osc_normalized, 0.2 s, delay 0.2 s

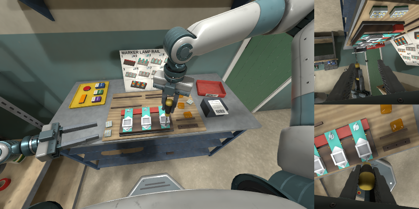R 415 -90 212, 2 2 -100, -46 -89 -3, 29. L 373 239 155, 33 -91 -26, 94 34 0, 54. Base. Camera 130 -7 575, 65 -7 -75, -11 -99 0

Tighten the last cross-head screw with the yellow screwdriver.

[0.005, -0.001, -0.004, -0.002, 0.007, 0.653, 0.68, 0.000, 0.000, 0.000, 0.000, 0.000, 0.000, 0.15, 0.000, 0.000, 0.000]
